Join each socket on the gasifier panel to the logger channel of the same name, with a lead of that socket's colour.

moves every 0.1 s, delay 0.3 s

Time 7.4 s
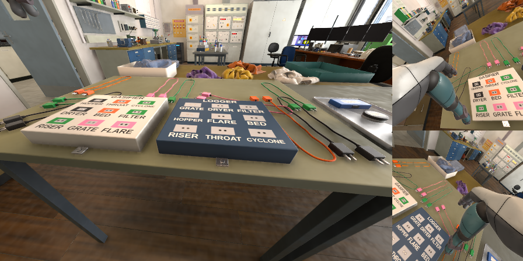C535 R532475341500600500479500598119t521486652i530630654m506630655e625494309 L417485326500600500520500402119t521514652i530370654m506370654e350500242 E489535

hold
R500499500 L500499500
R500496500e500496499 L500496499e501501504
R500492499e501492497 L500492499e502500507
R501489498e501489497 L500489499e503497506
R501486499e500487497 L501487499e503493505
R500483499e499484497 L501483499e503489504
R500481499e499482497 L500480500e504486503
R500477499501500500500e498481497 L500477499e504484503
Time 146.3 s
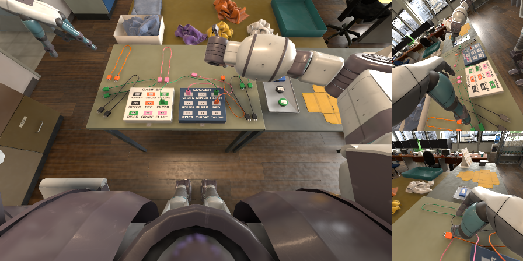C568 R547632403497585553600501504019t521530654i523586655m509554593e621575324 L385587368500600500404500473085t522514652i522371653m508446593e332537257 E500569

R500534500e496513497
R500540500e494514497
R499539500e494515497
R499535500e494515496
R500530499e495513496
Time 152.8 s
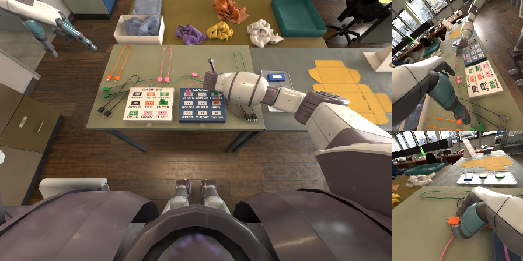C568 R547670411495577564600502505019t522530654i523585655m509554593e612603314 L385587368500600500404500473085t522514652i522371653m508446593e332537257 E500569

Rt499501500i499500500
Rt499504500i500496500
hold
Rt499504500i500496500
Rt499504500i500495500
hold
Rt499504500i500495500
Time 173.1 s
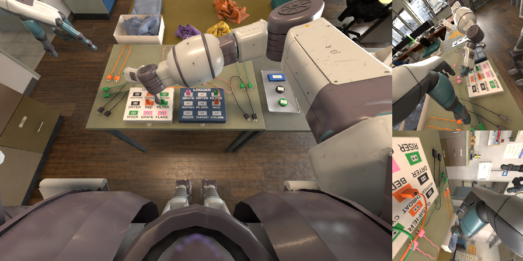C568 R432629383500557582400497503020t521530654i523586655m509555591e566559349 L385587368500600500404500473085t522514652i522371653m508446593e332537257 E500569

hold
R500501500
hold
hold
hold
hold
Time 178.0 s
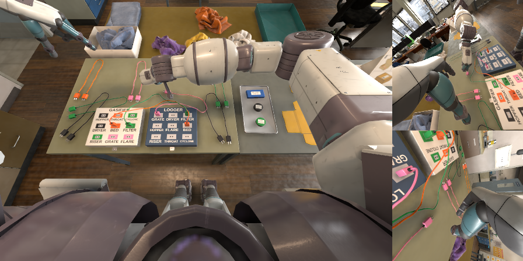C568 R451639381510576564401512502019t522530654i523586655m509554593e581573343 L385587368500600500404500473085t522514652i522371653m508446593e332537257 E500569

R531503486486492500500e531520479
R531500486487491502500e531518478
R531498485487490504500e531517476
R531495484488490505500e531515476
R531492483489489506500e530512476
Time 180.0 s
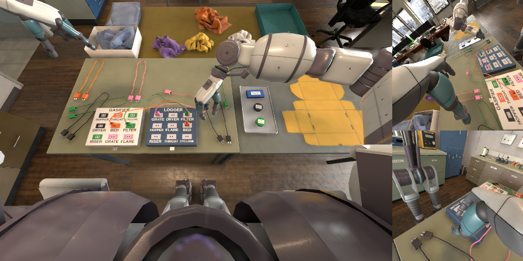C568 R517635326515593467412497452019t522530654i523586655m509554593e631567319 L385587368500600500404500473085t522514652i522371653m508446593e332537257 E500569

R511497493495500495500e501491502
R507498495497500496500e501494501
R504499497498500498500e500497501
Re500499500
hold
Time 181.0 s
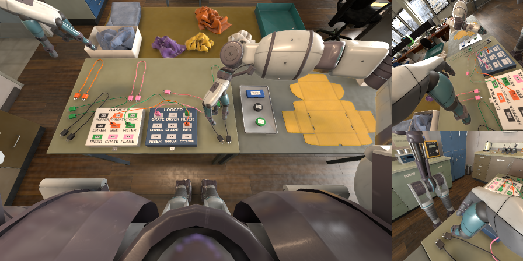C568 R526633319526585454412501452019t522530654i523586655m509554593e633559320 L385587368500600500404500473085t522514652i522371653m508446593e332537257 E500569

R500549500
R500542501
R500529500
R500517500
R500508500
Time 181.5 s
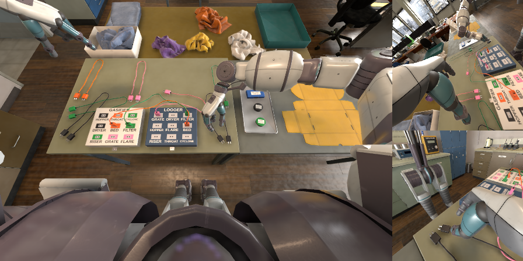C568 R527653320526585453412501452019t522530654i523586655m509554593e629569320 L385587368500600500404500473085t522514652i522371653m508446593e332537257 E500569

R500504499
hold
hold
R500500500500500499500
hold
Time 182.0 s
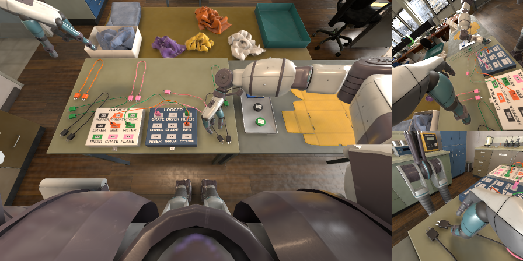C568 R527662320526585454412501452019t522530654i523586655m509554593e627574320 L385587368500600500404500473085t522514652i522371653m508446593e332537257 E500569

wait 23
R504503495498499499500
R508506490496498498500e500501500
R510511485495498498500e499504499
R511514485494498497500e498507498
R508514489495498497500e495508500
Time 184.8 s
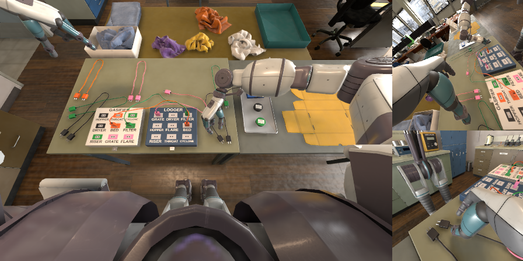C568 R527662319527584454412502452019t522530654i523586655m509554593e627574320 L385587368500600500404500473085t522514652i522371653m508446593e332537257 E500569

R503511495496498498500
R500506499
R500503500
hold
Rt499500499
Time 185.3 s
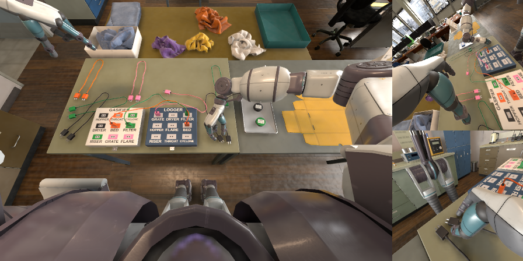C568 R532669312533578447414501449019t522530654i523586655m509554593e625578320 L385587368500600500404500473085t522514652i522371653m508446593e332537257 E500569

hold
Rt498500499
hold
Ri499500500
Ri499498500
Rt499503500i500495500
R501502500t500504501
Ri501494500
Rt500504500i501494500
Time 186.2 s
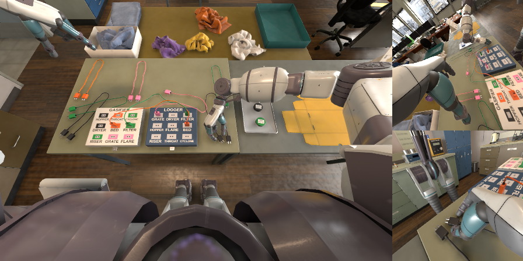C568 R532669312533577446414501448019t521530653i522585655m509554593e625578320 L385587368500600500404500473085t522514652i522371653m508446593e332537257 E500569

Rt499505500i501494500
Rt499506500i501494500
Rt499503499i500497499
Rt499508497i501492497m500500497
Rt500514495i502487495m500499496
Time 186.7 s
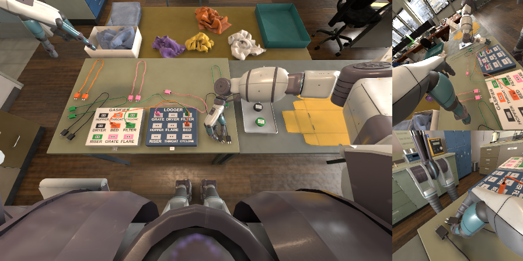C568 R532669312534577447414502448011t523534654i524577655m509554593e625578320 L385587368500600500404500473085t522514652i522371653m508446593e332537257 E500569

R500502500t500516495i502486495m500499496
Rt500516496m500500496
Ri502487496m500500496
Rm500500496
Rm500500496
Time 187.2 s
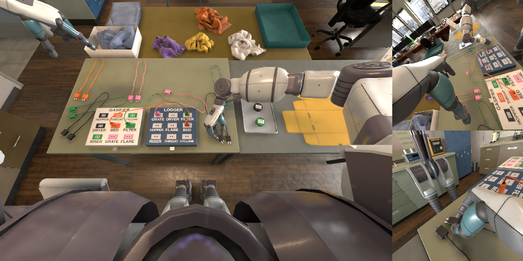C568 R532670312534577447414502448009t523535653i524575654m509554589e625578320 L385587368500600500404500473085t522514652i522371653m508446593e332537257 E500569

hold
R500500500500500500500m500500496
R501494500503501502500
R501484500508503505500
R502470500512505507500t501513497i502488496m500501498
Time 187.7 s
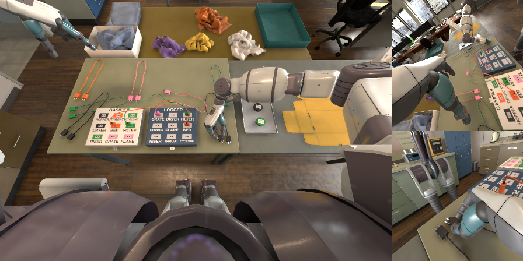C568 R532670312534577447414502448009t523535653i524575654m509554583e625578320 L385587368500600500404500473085t522514652i522371653m508446593e332537257 E500569

R503458499515507509500t501508498i501492498e538471476
R503451500516507509500t501506499i501495499m500502499e539467473
R501449501516507509500t501508498i501493498e535469472
R494453503516506508500t501507499i501493498e527474476
R485459507516506508500t502509498i501491497e517480484
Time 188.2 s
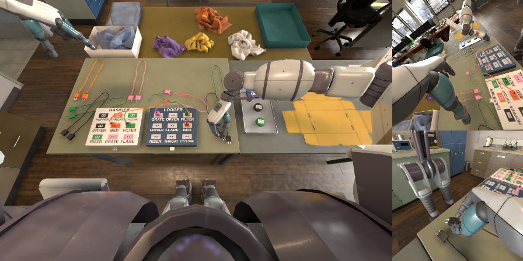C568 R532655313521590461410502456010t521535653i524576655m509555579e637569313 L385587368500600500404500473085t522514652i522371653m508446593e332537257 E500569

R476470511516507507500t502511497i501490497
R469483513516507507500t502512497i502489497
R465491514517506506500t502514497i502488497
R464495514518506506500t502515497i502486496
R463497513518506506500
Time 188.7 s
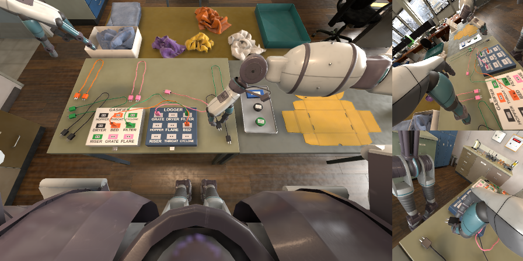C568 R524634318505599490405501467010t522536653i524576654m509556579e649556303 L385587368500600500404500473085t522514652i522371653m508446593e332537257 E500569

R462498512519507506500t502514496i502485495e484512516
R461498511519507505500e480519517
R461499511519506504500
R461500513519506504500
R461501512519506504500
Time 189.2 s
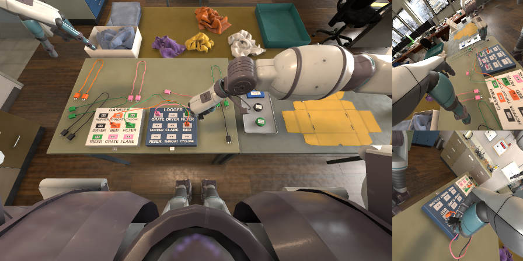C568 R504631326496597523402501479009t522536653i524576655m509556579e643560310 L385587368500600500404500473085t522514652i522371653m508446593e332537257 E500569

R460501512520507503500
R459501512520507503500
R462502510520507502500e457544509
R467504507520506501500e458541505
R474504504518506501500e465536500
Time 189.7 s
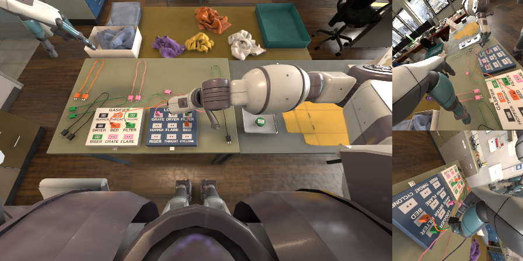C568 R483630334495584554400500491010t522536653i524576655m509556579e627579318 L385587368500600500404500473085t522514652i522371653m508446593e332537257 E500569

R483503500514505501500
R491502499509503500500
R496504499505501500500t502512497i502488497
Rt502511497i502490497
Rt501506499i501494499
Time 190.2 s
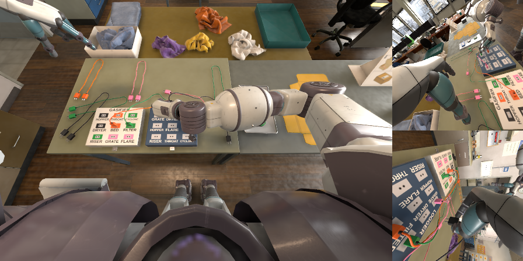C568 R469630338500564577400499501010t522536653i524576655m509556579e608598320 L385587368500600500404500473085t522514652i522371653m508446593e332537257 E500569

hold
hold
hold
hold
hold
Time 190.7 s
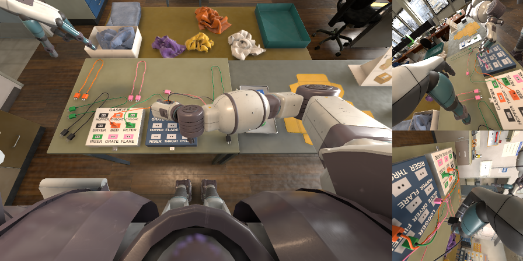C568 R468631338500562579400498501010t523535653i524576655m509556579e606600319 L385587368500600500404500473085t522514652i522371653m508446593e332537257 E500569

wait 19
R500504500
R500510500
R500517500
R500521500501500500500
R500525500
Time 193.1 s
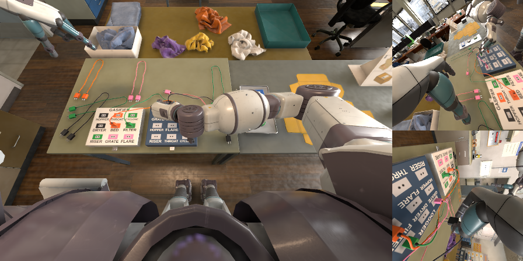C568 R468631338500562579400498501010t523535653i524576655m509556579e606600319 L385587368500600500404500473085t522514652i522371653m508446593e332537257 E500569

R500526499e502509491
R500522499501499501500e502507493
R500518500e502507493
R500514499e501506494
R500507500e500502497
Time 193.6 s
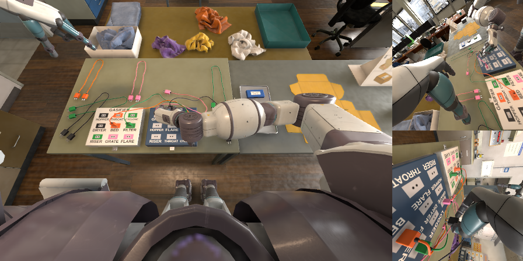C568 R469643338500561579400499501010t523535653i524576655m509556579e607606314 L385587368500600500404500473085t522514652i522371653m508446593e332537257 E500569

R500503500
R500502500
hold
hold
hold
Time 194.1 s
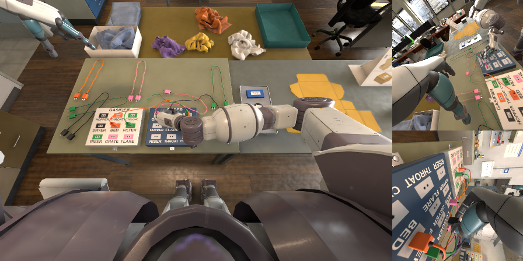C568 R469649338499561579400498501010t523535653i524576655m509556579e608608312 L385587368500600500404500473085t522514652i522371653m508446593e332537257 E500569

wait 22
R500501499i501492497
R499503499t501507498
R499505499501499499500
R500506499t501508498i501493498
R500505499
R500505499
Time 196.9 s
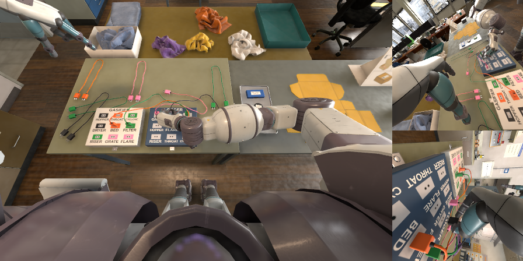C568 R468650337499561579400498501011t523535653i524576655m509556579e607608311 L385587368500600500404500473085t522514652i522371653m508446593e332537257 E500569

R500504500
R500503500
hold
hold
Rt501510498i501491498
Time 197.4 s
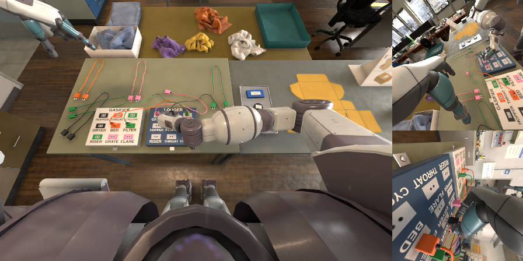C568 R468653337499560580400499500011t523535653i524576655m509556579e607609311 L385587368500600500404500473085t522514652i522371653m508446593e332537257 E500569

Rt501508498i501493498
Rt501509498i501492498
Rt501507499i501493498
hold
hold
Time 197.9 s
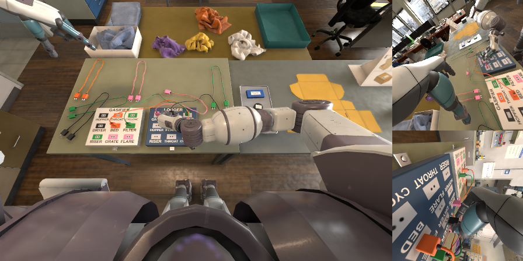C568 R468653337499560580400499500010t523535653i524576655m509556579e607610310 L385587368500600500404500473085t522514652i522371653m508446593e332537257 E500569

R500501500500500501500
R500502501
R500503501t501508498i501492498
R500504501500501501500t501510497i501490497
R501505501t502511497i502489497
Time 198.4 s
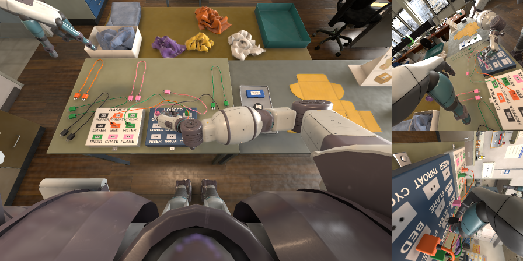C568 R468653337499560580400498500010t523535653i524576655m509556579e608610310 L385587368500600500404500473085t522514652i522371653m508446593e332537257 E500569

R501506501500501501500t503513497i502487496
R501507502500501502500t503514496i502485495
R501508502499501502500t503516496i503483494
R501507502499501501500
R501507502500501501500
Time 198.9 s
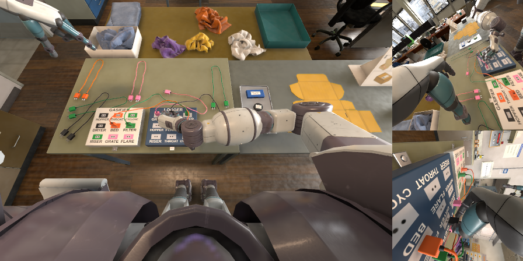C568 R468654337499560580400497501010t522536653i524576655m509556579e608611309 L385587368500600500404500473085t522514652i522371653m508446593e332537257 E500569

R501507502t505516496
hold
hold
hold
R501505501t505514497i502486496
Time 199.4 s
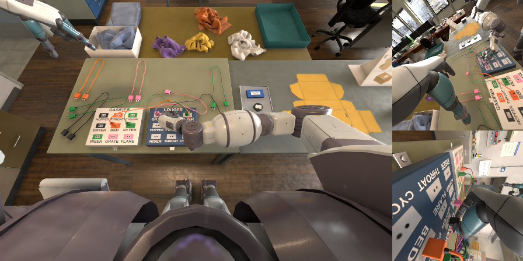C568 R468655338498560580400493502009t520537653i524576654m509556579e608613307 L385587368500600500404500473085t522514652i522371653m508446593e332537257 E500569

R501503501t502506499i501494499
R500501500500500500500t500499500i500501500
R500498501e500497503
R500492502498499498500t500499500e499489511
R501486504497497496500i500500499e499482517
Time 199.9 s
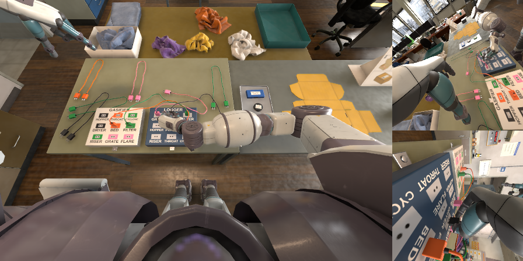C568 R468655337498560580400494502010t520536653i524577655m509556579e608613307 L385587368500600500404500473085t522514652i522371653m508446593e332537257 E500569

R501485505496497496500t500498500i500502500e499480518
R501489504496498496500m500500501
R500493503i499504500m500499506
Rt501500500i499503500m500500507
Rm500499505
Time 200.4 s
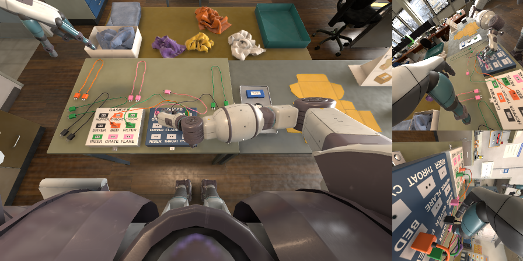C568 R469651338498562578400498499012t520534653i524578654m509556579e608607312 L385587368500600500404500473085t522514652i522371653m508446593e332537257 E500569

Ri500501500m499500503
Rm499499508
Rt500503500i500497500
R500501500499499499500t500504500i500496500
Ri500496500m500500501
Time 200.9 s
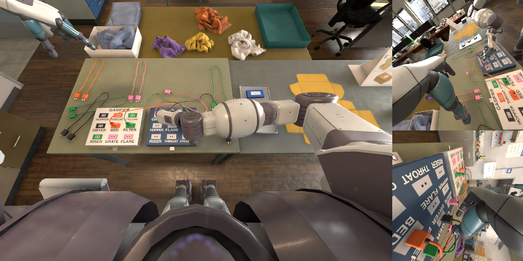C568 R469649339499564577400500499015t521533653i523582655m509555586e608605315 L385587368500600500404500473085t522514652i522371653m508446593e332537257 E500569

Rt500503500i500496500
Rt500503500i500496500
Ri500495500
R500501500t500503500i500495500
Rt500503500i501495500
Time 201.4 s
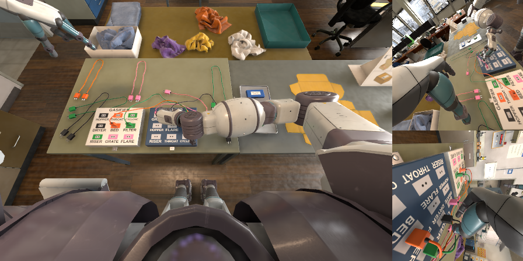C568 R469649339499565576400500498008t521537653i523578655m508554593e608604315 L385587368500600500404500473085t522514652i522371653m508446593e332537257 E500569

R500503500t500503500i501495500
R501505500t500503500i501495500
R502507500t500503500i500495500
R503508501t500503501i499500500
R503510501500500500500t500503500i500500499
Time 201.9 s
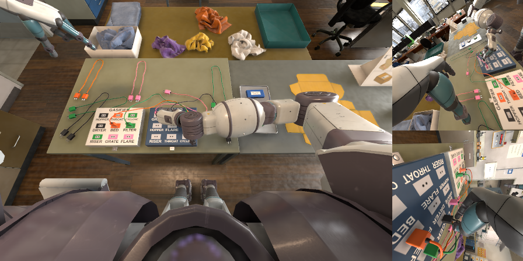C568 R469649339499565576400500498001t521541653i524571655m508554593e608604315 L385587368500600500404500473085t522514652i522371653m508446593e332537257 E500569

R504512501t500504500i500500499
R504513502t500505500
R504511502
R504511502t500505500i500499500
Rt501503499i501494499m500500499
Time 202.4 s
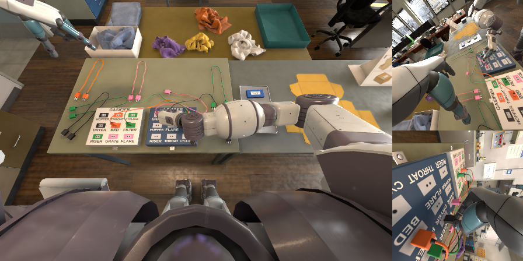C568 R469652339498564577400499498000t521547653i524572655m508554593e609605314 L385588368500600500404500473085t522514652i522371653m508446593e332537258 E500569

R503511503t502508497i502489497m500500497
Rt502511496i502485496m500499496
Rm500500496
Rm500500496
Rm500500496
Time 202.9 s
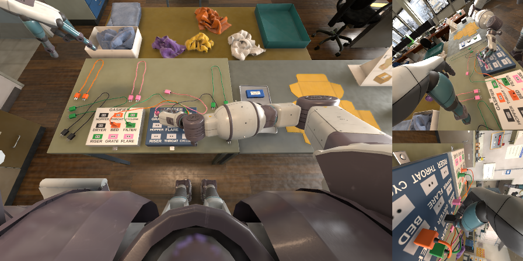C568 R469652339497564577400498497000t520550653i524572656m508554592e610606313 L385588368500600500404500473085t522514652i522371653m508446593e332537258 E500569

Rm500500496
hold
Rm501500496
hold
Rm500500496
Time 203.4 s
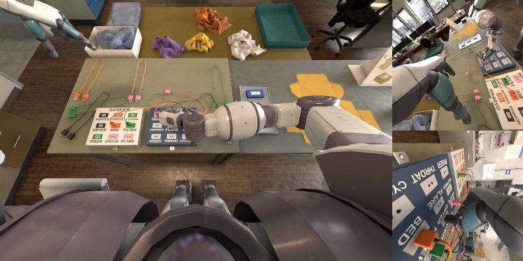C568 R469652339497564577400498497000t520550653i524571656m508554586e610606313 L385587368500600500404500473085t522514652i522371653m508446593e332537258 E500569

hold
Rm500501498
hold
hold
hold
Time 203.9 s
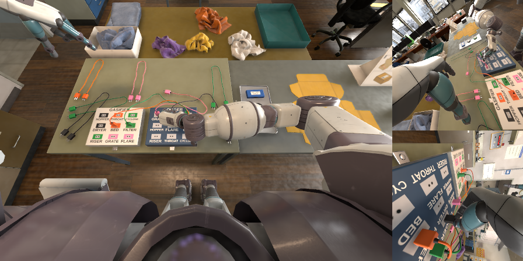C568 R469652339497564577400498497000t520550653i524571656m509555579e610606313 L385587368500600500404500473085t522514652i522371653m508446593e332537257 E500569

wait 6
R502508502m500501500
R502505502499500499500t502506498i502491497m500500502
R501502501t501493500i500503499m500497505
R500499500500500499500t501483500i499513499m500499508
R500493500t500481500i498514499m499500511
R500484500t500487500i498514500e500491508
R500473500500500500500t500495500i499505500m500501505e500485512
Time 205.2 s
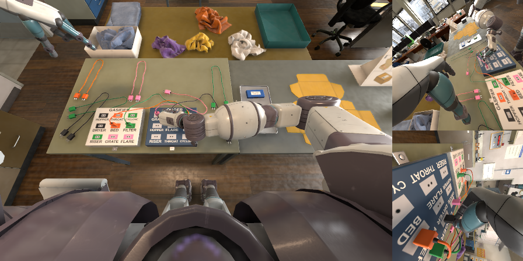C568 R469652339497564577400498497000t521548653i524572655m509554581e610606312 L385587368500600500404500473085t522514652i522371653m508446593e332537257 E500569

R500465501i500501500m500500502e499482514
R500462507i500499500m500500501e499479516
R499463512e499477517
R499473518e500479514
R500486520e501485510
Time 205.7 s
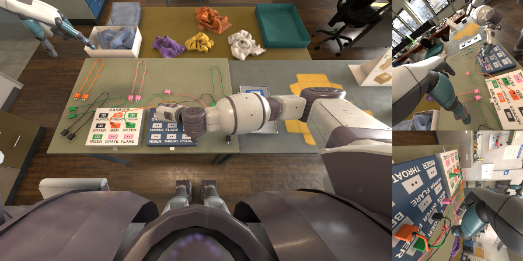C568 R469638340497564577400498497020t521530653i522587655m509554593e610600317 L385587368500600500404500473085t522514652i522371653m508446593e332537257 E500569

R500499516
R500505509
R500505504
hold
R500502499
